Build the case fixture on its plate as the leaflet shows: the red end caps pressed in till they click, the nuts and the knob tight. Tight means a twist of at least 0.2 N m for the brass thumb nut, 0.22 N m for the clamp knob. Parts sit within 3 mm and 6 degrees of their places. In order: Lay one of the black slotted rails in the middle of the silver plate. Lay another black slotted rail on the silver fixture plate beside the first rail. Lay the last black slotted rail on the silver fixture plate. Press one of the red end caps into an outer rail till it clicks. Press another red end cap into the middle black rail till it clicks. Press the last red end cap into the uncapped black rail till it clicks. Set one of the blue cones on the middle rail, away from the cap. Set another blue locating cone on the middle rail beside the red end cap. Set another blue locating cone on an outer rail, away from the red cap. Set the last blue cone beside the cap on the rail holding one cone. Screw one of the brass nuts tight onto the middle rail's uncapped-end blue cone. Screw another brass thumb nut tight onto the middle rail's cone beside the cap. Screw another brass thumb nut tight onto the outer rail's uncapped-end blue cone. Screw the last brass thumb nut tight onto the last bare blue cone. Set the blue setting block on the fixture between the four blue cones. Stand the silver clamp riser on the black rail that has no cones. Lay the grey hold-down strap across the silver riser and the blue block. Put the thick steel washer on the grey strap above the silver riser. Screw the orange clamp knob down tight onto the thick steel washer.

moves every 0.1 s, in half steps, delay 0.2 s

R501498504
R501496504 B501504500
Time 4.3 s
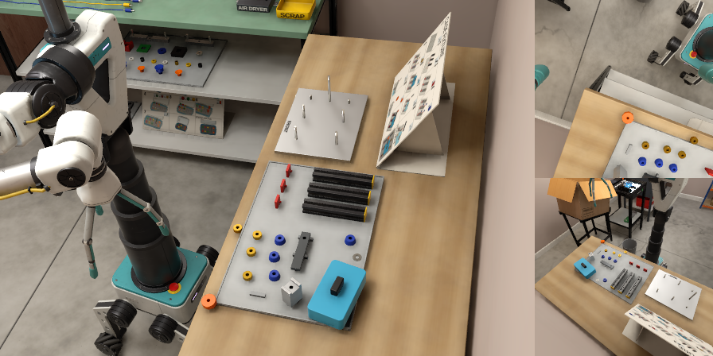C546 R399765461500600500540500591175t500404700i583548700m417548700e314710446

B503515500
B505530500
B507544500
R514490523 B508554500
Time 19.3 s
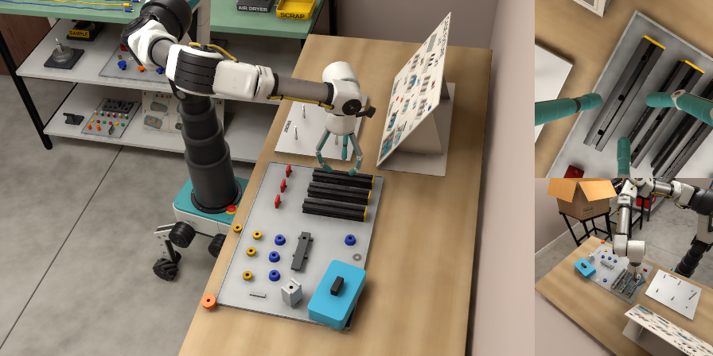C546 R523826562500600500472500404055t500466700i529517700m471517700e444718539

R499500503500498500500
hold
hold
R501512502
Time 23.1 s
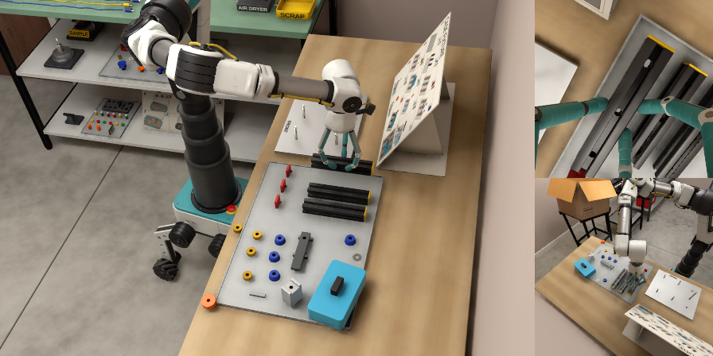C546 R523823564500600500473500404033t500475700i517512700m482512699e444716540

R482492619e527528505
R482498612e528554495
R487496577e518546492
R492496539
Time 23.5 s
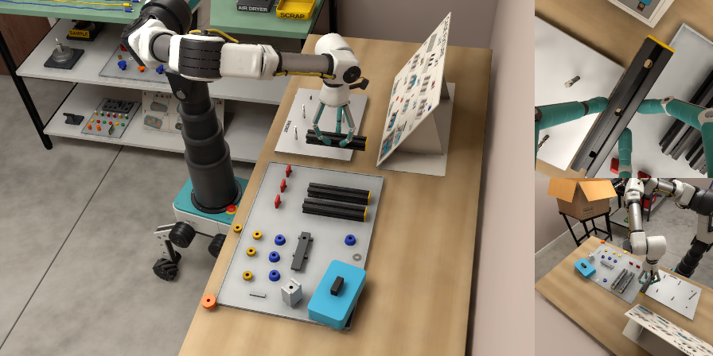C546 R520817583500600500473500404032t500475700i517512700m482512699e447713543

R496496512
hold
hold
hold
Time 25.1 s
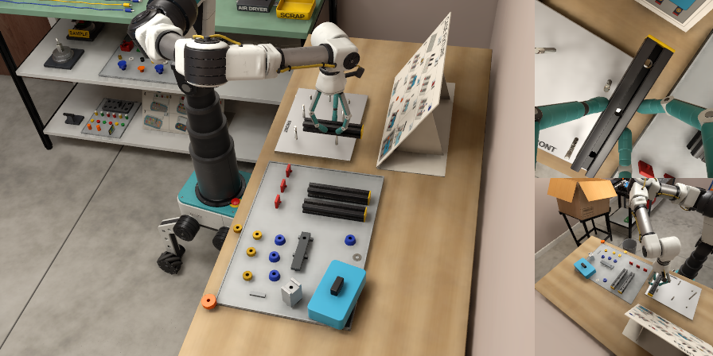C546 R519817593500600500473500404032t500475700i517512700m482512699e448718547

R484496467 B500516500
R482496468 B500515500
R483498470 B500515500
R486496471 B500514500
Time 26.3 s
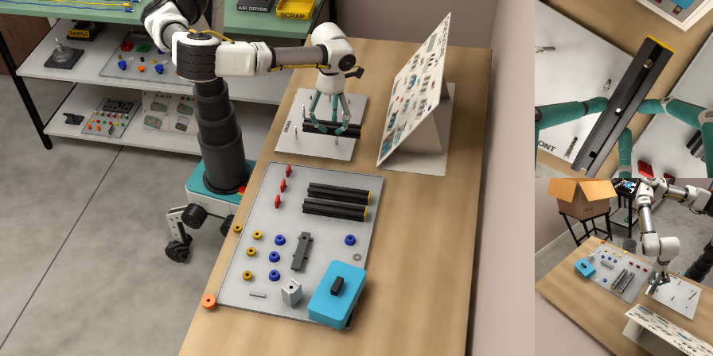C546 R519817593500600500473500404032t500475700i517512700m482512699e442720555

hold
hold
hold
R492496545e513476514
R487496585e530466526
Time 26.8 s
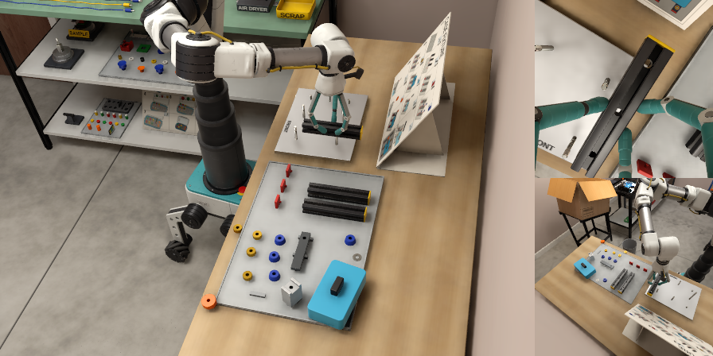C546 R518817592500600500473500404032t500475700i517512700m482512699e441720555

R483496616
R481496623
R481496617
R483496610
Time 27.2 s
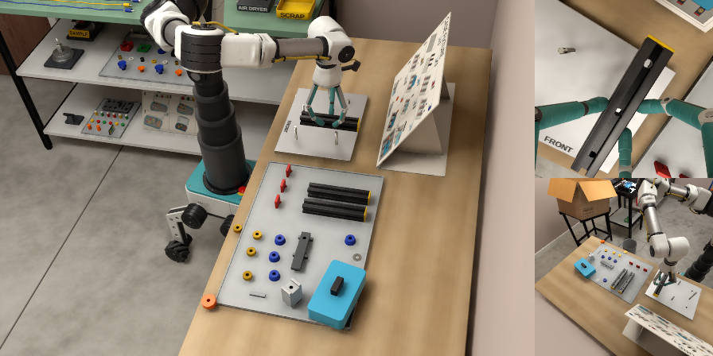C546 R517817603500600500473500404032t500475700i517512700m482512699e446715559

R484496588
R489498565e527502516
R492498537
hold
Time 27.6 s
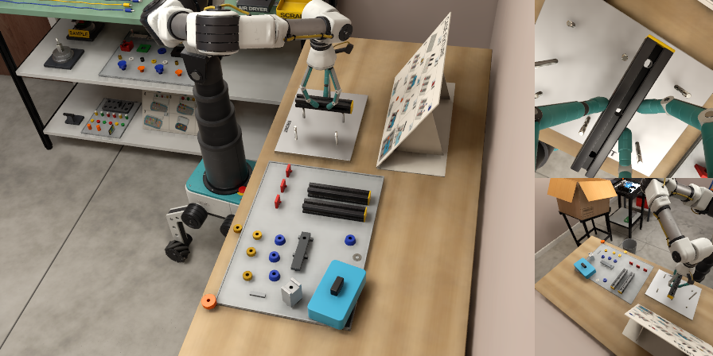C546 R514817622500600499473499404032t500475700i517512700m482512699e455710566

hold
hold
hold
R501500502502500499500
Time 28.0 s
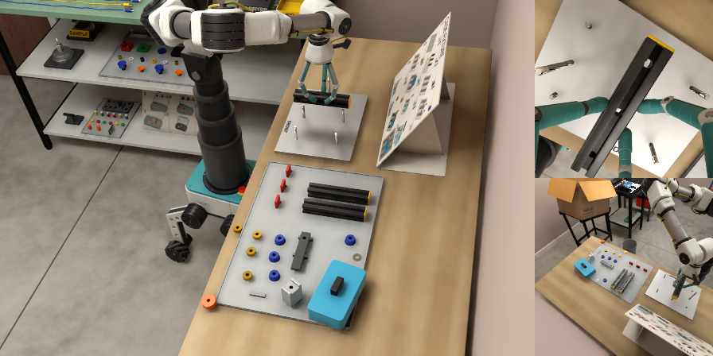C546 R513817627500600500473500404032t500475700i517512700m482512699e457711567

R501504502504500499500
R500508500503500497500
R498508501503502497500
R499508503503502497500
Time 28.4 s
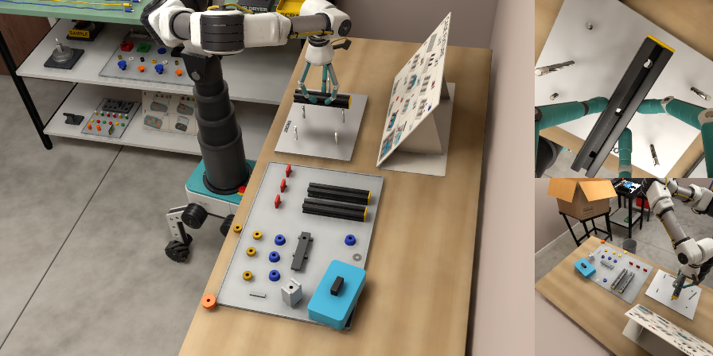C546 R513818627500600501473501404032t500475700i517512700m482512699e456712566

R499508503503500497500
R499510503
R499510503
R501510502
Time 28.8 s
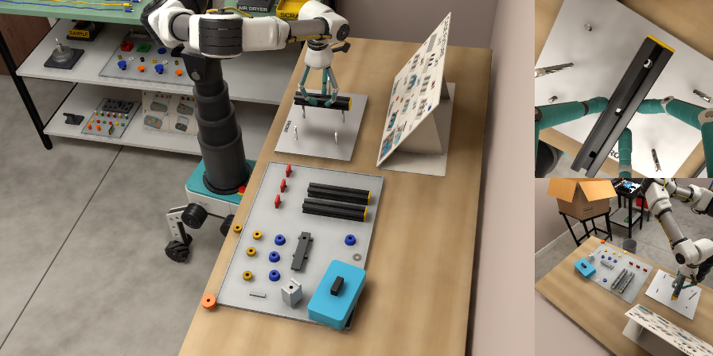C546 R513820627502600503473504404032t500475700i517512700m482512699e455713565

R501510502
R501510502
R499510503
R499510503
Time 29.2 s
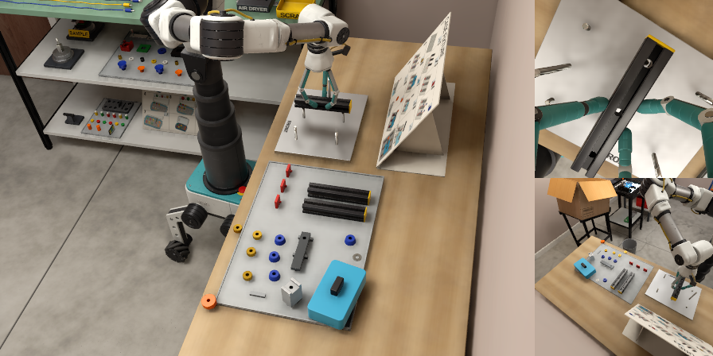C546 R513822626502600503473504404032t500475700i517512700m482512699e456714565

R497512503
R497512503
R499512503
R499510503
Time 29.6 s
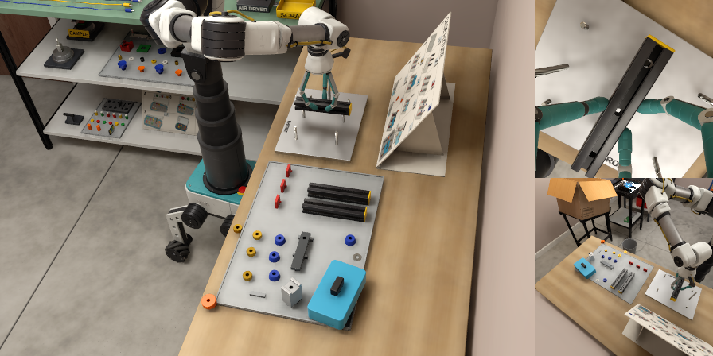C546 R513825626502600503473504404032t500475700i517512700m482512699e457715565

R499510503
R499510503
R499512504
R499512504
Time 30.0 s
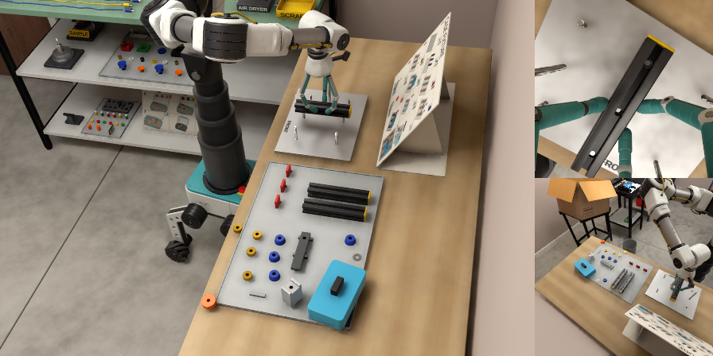C546 R513827626502600503473504404032t500475700i517512700m482512699e458716565

R499510504
R499510503e497516491
R499510503
R499512503
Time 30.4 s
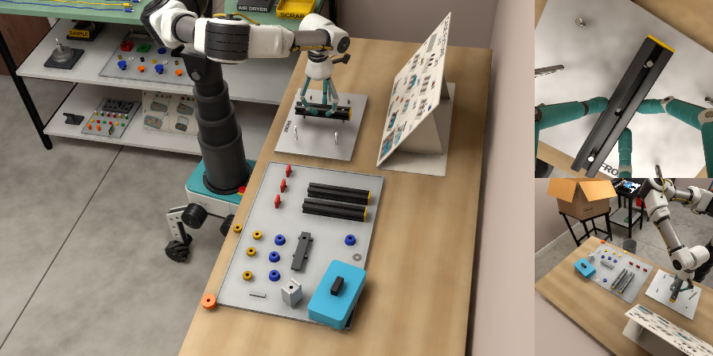C546 R513830627502600503473504404032t500475700i517512700m482512699e459717565

R499510503
R499510503
R499510503
R499512503
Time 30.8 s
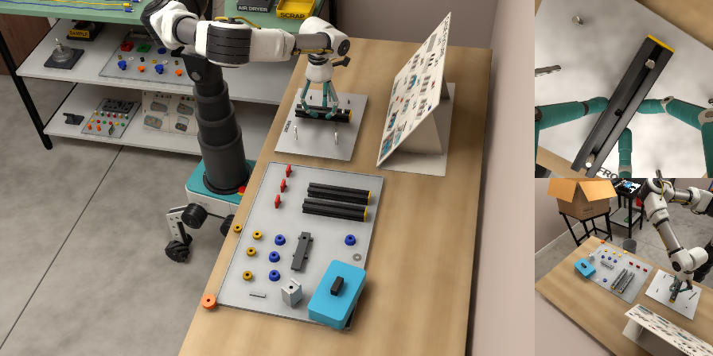C546 R513832626502600503473504404032t500475700i517512700m482512699e459719565

R499512503
R499512503
R499510503
R499496503
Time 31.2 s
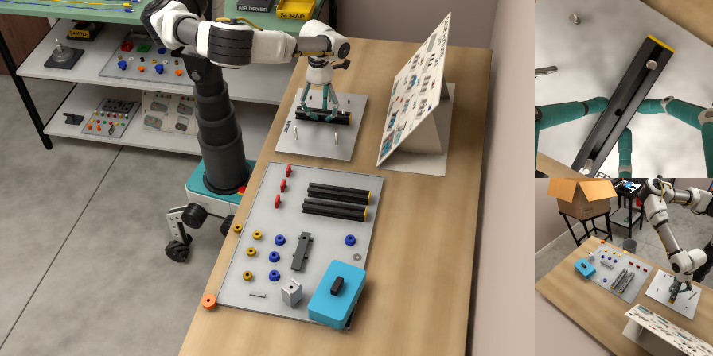C546 R513835627502600503473504404032t500475700i517512700m482512699e460720565

R499496503
hold
hold
hold
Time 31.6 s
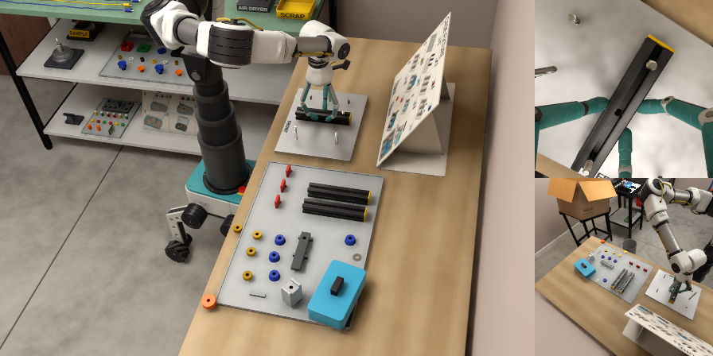C546 R513835627503600503473504404032t500475700i517512699m482512699e460720565

hold
Rt500503499i502499500m498499501
R499498503t500501499i501500500m499500500
Rt500501500i500499500m500499500
Rt500499500i500499500m500500499
Ri501500500m499500500
R499496503t500498500i502501500m498501500
R499480503t500497500i504502500m496501500
R498460501t500492499i510504500m490504500
R499432492t500494499i509503500
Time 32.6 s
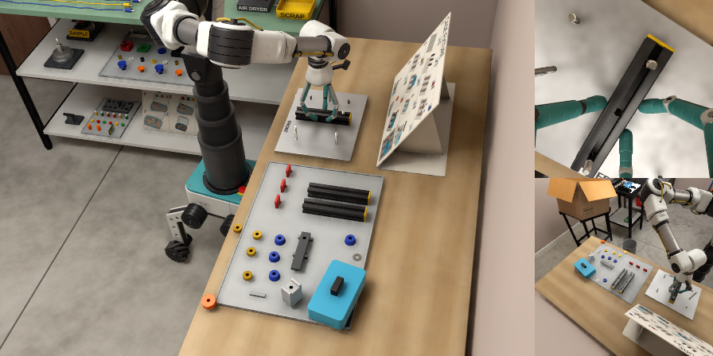C546 R513835626503600503473504404038t500471701i520514700m481514699e460720565

R500418477i507502500
R503432442m497500501e441488470
R506460409t500501500e432510458
R506484384499502503500e431524454
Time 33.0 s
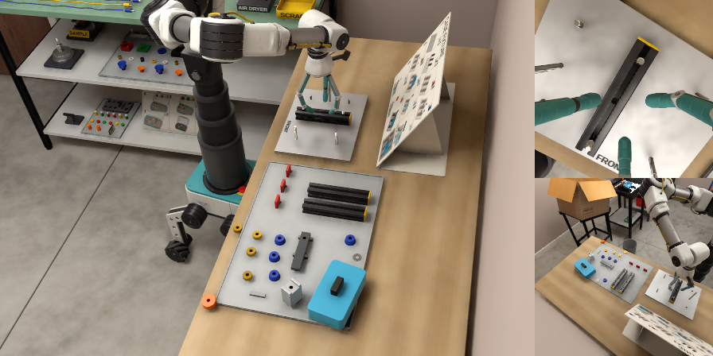C546 R514823624503600503473504404056t500465700i529517700m471518699e456715564

R507496375e439514466
R507498375496500501500e447502476
R508498377
R508496378496500501500
